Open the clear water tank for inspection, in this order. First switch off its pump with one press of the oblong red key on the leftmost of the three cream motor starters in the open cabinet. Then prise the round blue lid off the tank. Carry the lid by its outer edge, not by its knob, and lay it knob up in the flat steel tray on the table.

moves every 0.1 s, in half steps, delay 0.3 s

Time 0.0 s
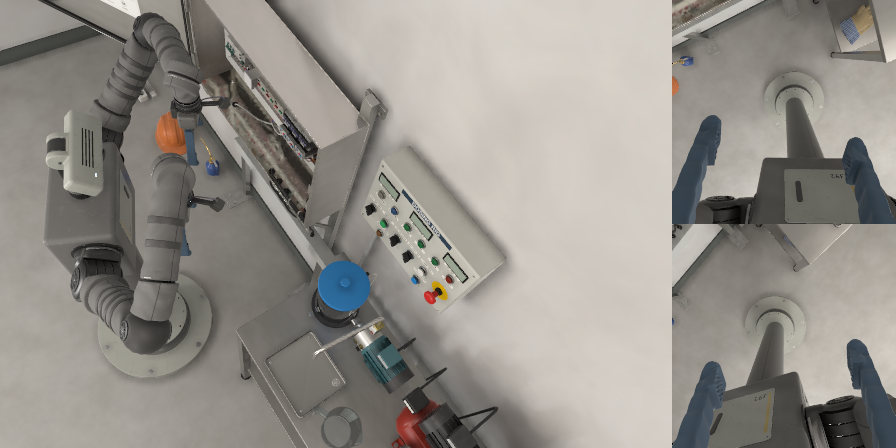C561 R446796393500600500503500400124e438768319 L442796462500600500503500400124e408761532

hold
R503502508502498498500 L496496500500500498500
R510506517504494496500 L492488499501500494500
R520514538507488489500 L484476498503500490500
R533522559510480481500 L477464494502500484500
R543530580513474474500 L471454495504500481500
R549534593517470472500 L467448496504500477500
R551536599519468470500 L465446494504500477500
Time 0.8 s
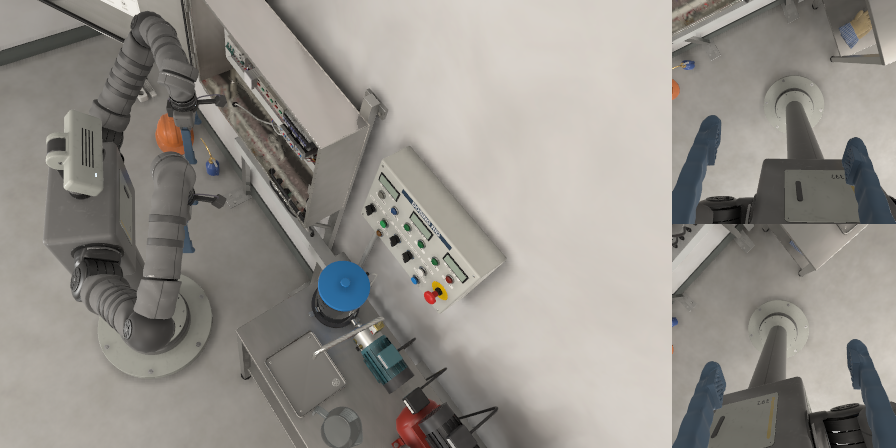C561 R449798398505600503509503400124e441769321 L440793461505600501503501400124e405759531

R553536601519468470500 L465446492504500477500
R554536603519466468500 L467448494504500477500
R554536603519466468500 L469450495504500479500
R554536603521466468500 L473458495504500481500
R554536603521466468500 L479468496502500486500
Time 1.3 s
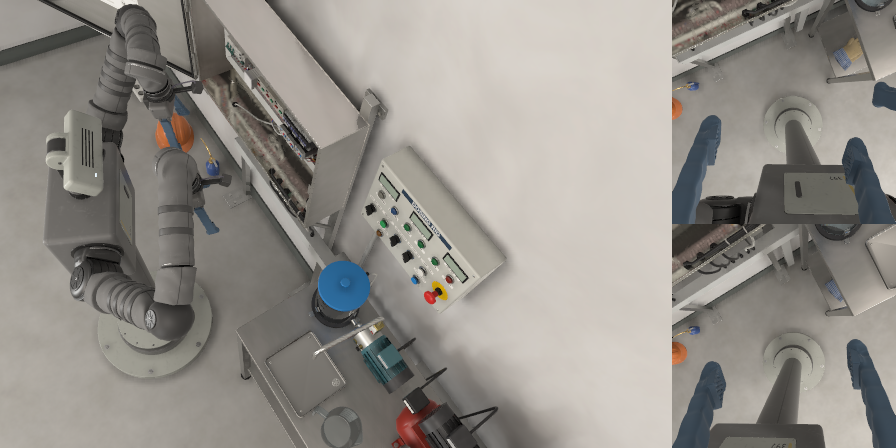C561 R459805418523596518532510406124e450772329 L434782460521598504504503400124e395753529

R554536603521466468500 L488480497
R552536605519466468500 L494490499
R552536605519466468500
R552536603519466468500
R552534603521466468500
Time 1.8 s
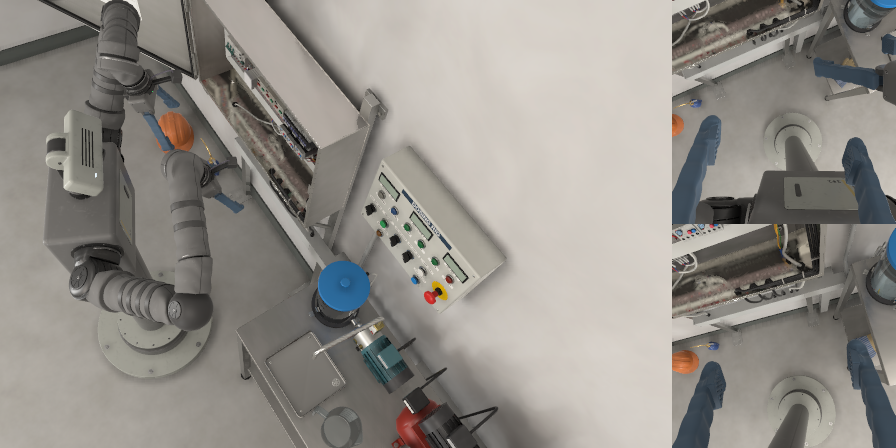C561 R470813440537585537556511418124e460780336 L429776459530595505504504400124e389750528

R551534601521466468500
R546534604519466468500
R536530607519468468500
R517524615519468470500
R493518621519470470500
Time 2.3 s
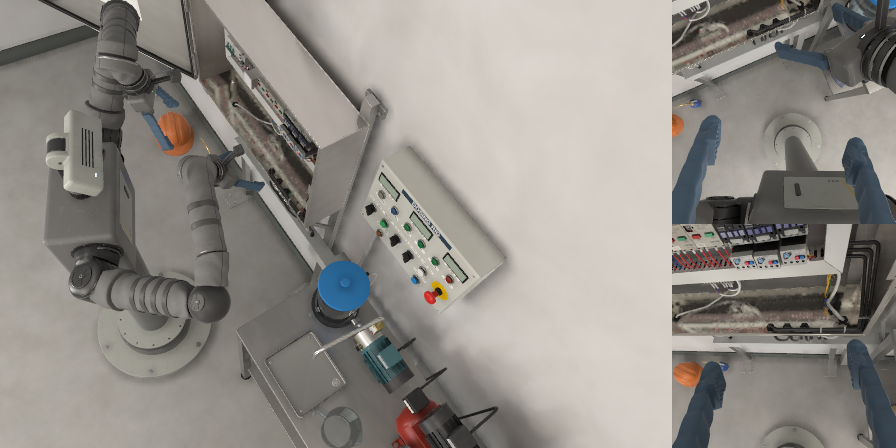C561 R480820461543570557576506435124e468790343 L429776459530595505504504400124e389750528

R474512630519470470500e529542581
R461508633517470470500e524540592
R457506636517470470500
R453504636517470472500
R451504636517470472500
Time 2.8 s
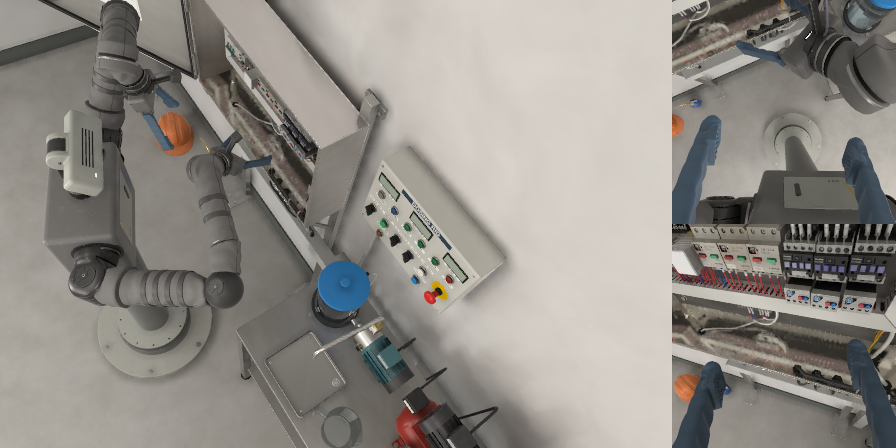C561 R479824486541553574589496454124e474799358 L429776459530595505504504400124e389750528

R451504636517470472500
R454506632517470472500
R456506626517472472500e496554595
R462504607515476476500e495550579
R471504582512482481500e493540561
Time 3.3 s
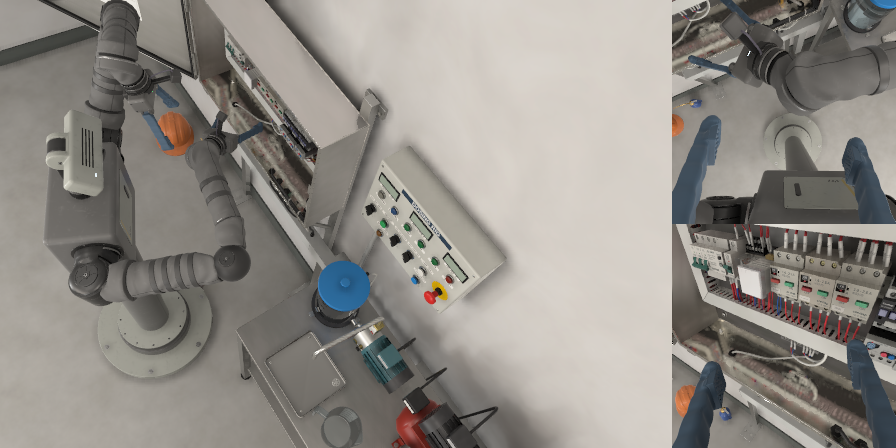C561 R469825514533536587594482472124e476806379 L429776459530595505504504400124e389750528

R481502550507488487500e494526539
R493502525e498514518
hold
hold
hold
